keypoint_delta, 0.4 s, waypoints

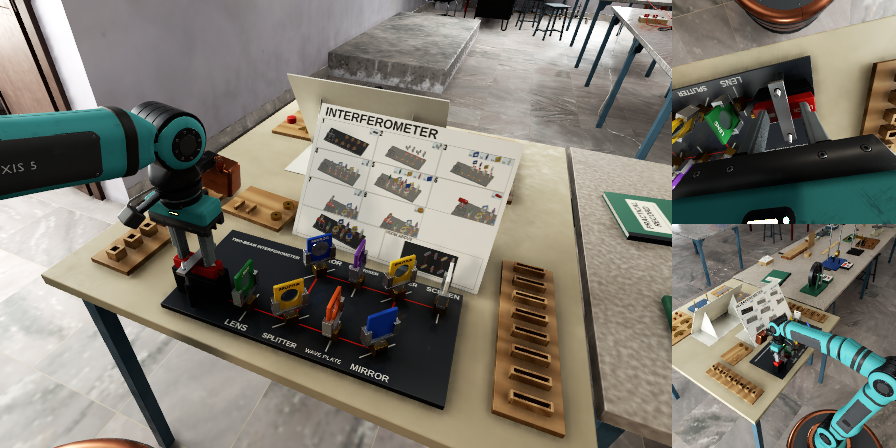R -230 470 516, 0 100 0, -93 0 36, 43. Base. Camera 580, 2 61 79, 100 -3 0

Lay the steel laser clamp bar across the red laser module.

R500485501505500499496500502
